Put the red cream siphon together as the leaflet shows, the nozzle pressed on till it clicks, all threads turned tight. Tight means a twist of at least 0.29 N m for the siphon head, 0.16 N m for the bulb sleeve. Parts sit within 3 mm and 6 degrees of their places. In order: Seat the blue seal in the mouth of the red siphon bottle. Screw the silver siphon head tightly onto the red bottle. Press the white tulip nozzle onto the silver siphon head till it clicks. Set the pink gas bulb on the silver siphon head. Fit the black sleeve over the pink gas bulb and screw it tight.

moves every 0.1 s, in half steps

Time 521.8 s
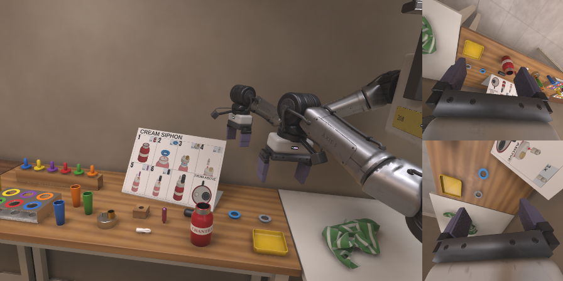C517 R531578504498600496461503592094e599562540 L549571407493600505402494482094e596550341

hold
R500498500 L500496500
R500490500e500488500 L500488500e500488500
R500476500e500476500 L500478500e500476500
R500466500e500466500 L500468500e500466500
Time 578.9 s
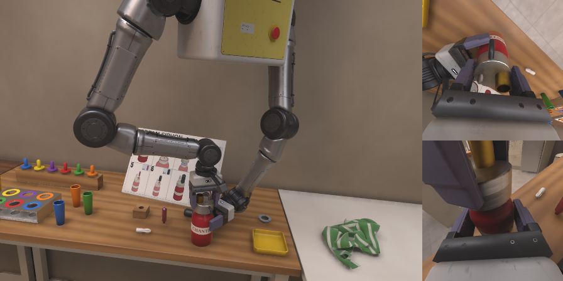C517 R502632449429509430430500571073e562551475 L502617450500600499403500477065e427550427

L496500502500604500500
L496500502500582500500
L497500500502554501500e495496536
L497500500502526501500
hold
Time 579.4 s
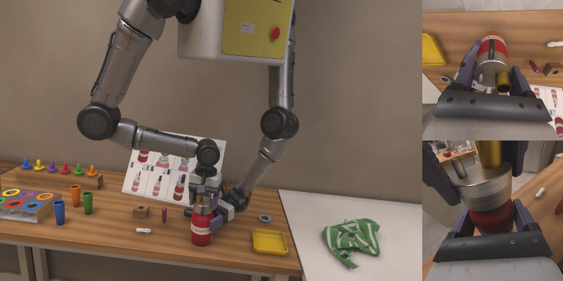C517 R502632449429509430430500571073e562551475 L502617449500600500404500529065e424549440

hold
L496500502499500502512
hold
hold
hold
hold
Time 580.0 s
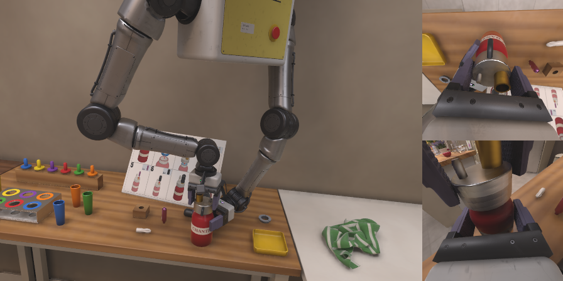C517 R502632449429509430429500571073e562551475 L502618450500600499404500529075e424549441

hold
hold
L501488498
L501474498500498500500
L500476500500480500500
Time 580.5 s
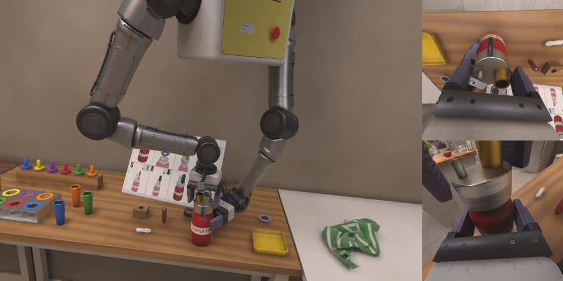C517 R502632449429509430429500571073e562551475 L502615450500600499404500528077e423548440

L499486502500454500500
L501494498500424500500
L501500498500402500500
L501502498500392500500
L499500502502390501500
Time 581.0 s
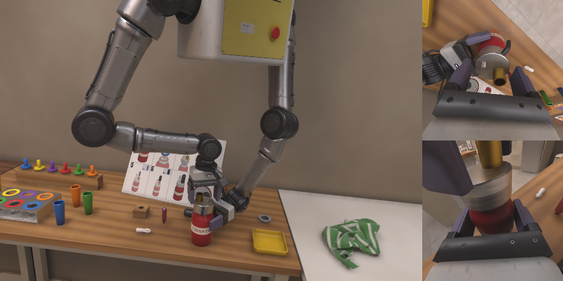C517 R502632449429509430429500571073e562551475 L502613450501600499410500457077e427549423

L500500500502388501500
L500500500500388500500
L498500499500388500500
L500500500500388500500
L500500500500388500500
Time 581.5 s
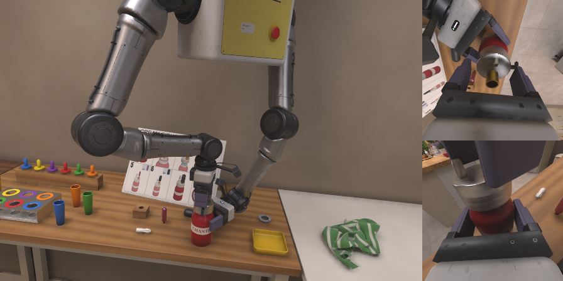C517 R502632449429509430429500571073e562551475 L502613450501600500492500400077e437548403

L500500500502390501500
L500500500502390501500
L500500500500388500500
L500500500500388500500
L502498501500388500500e562484457
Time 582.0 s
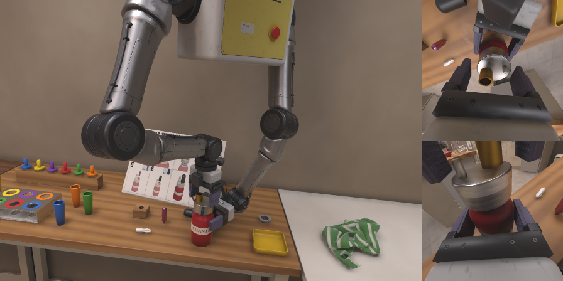C517 R502632449429509430429500571073e562551475 L502613450501600501582500443077e453544388

L500498500500390500500
L499500502500390500500
L501504498500410500500
L500508500499434502500
L500516500500462503500
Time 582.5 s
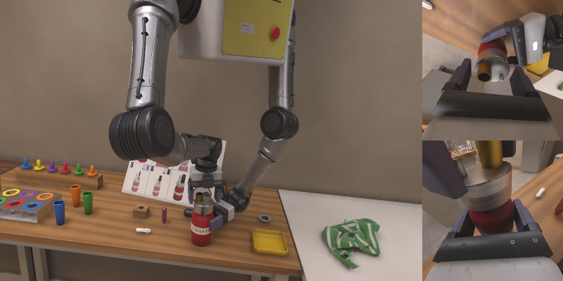C517 R502632449429509430429500571073e562551475 L502614450500600500596500527077e470539380

L498522499
L500518500
L499510502500502500476
L500502500
hold
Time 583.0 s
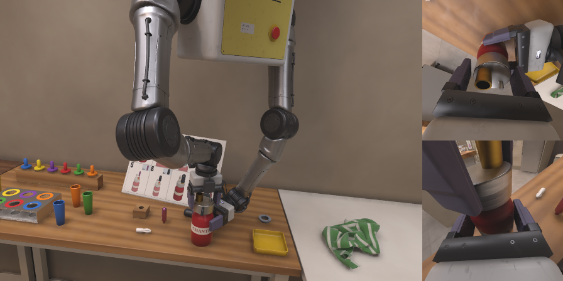C517 R502632449429509430429500571073e562551475 L502618450499600501595501532077e472540381

hold
hold
hold
hold
hold
L500500500500502500500
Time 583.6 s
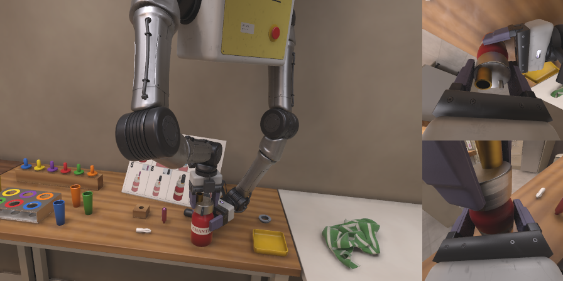C517 R502632449429509430429500571073e562551475 L502617450499600501595500532065e472540381

L500500500500522500500
L500500500500548500500
L500500500500578500500e434520525
L500500500500602500500
L497500500500614500500
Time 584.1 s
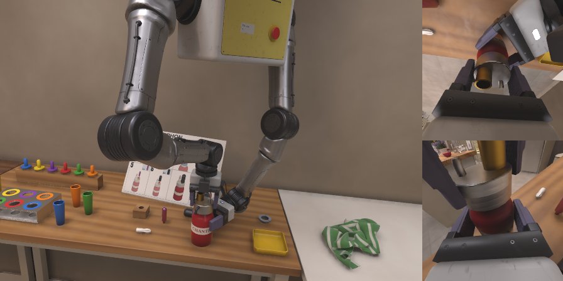C517 R502632449429509430429500571073e562551475 L502618450500600501598500479065e460543386

L497502500500618500500
L497502500500616500500
L497502500500616500500
L497502500502616501500
L497502500502618501500
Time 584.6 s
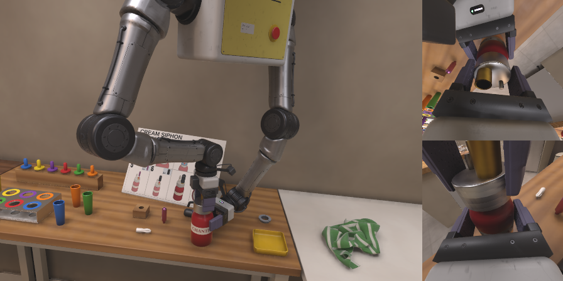C517 R501632449429509430430501571073e562551475 L503618450501600500527500404065e443548399

L496502502500616500500e446510569
L495502504500616500500
L495502504502616501500
L495502504502618501500
L495502504502618501500
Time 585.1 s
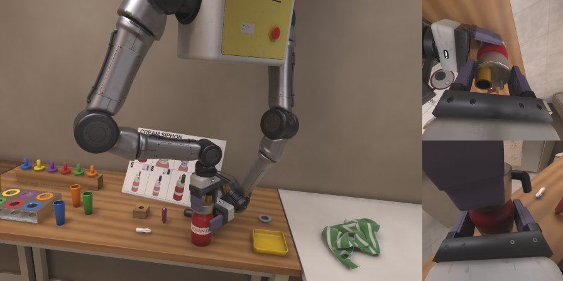C517 R501632449429509430430501571073e562551475 L503618449501600499427501431065e430549417

L496502505502614501500
L496502505502596501500
L496502505502572501500
L496502505502550501500
L498502506502536501500
